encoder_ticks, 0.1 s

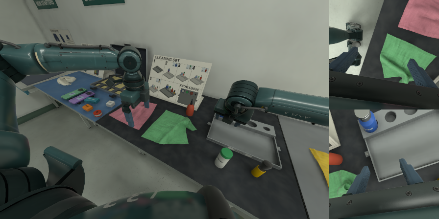R joints 96 29 -96 105 -116 87 95, 522 -105 132, 48 -14 -87, -30 -95 -1, 66. L joints 121 58 -112 119 106 -87 -33, 385 241 174, -1 1 -100, 100 -1 -1, 110. Torso joints 334. Base. Camera 109 30 472, 72 27 -64, 35 -94 0
3136,2377,955,3244,728,3038,3134,66,3423,2704,772,3399,3257,1056,1674,110,334,0,0,2048

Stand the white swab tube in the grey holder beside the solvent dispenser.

3134,2357,973,3328,764,3138,3301,66,3423,2704,771,3399,3257,1056,1674,110,334,0,0,2048
